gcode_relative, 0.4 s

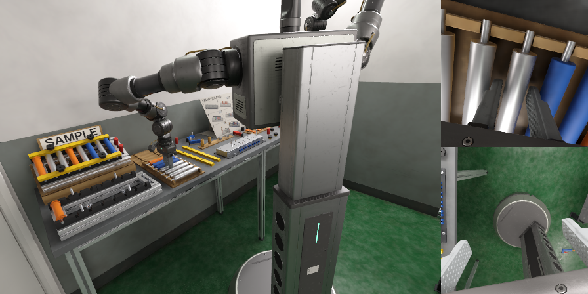R 316 -283 423, 0 0 -100, -62 -78 0, 110. L 387 449 32, 0 0 -100, 88 48 0, 30. Base. Camera -653 419 525, 90 -21 -38, -26 -96 -7

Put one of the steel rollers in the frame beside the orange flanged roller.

T2 G91 G1 X-0.7 Y-0.3 Z-0.4 A-0.5 B-0.1 C0.0 S13.9
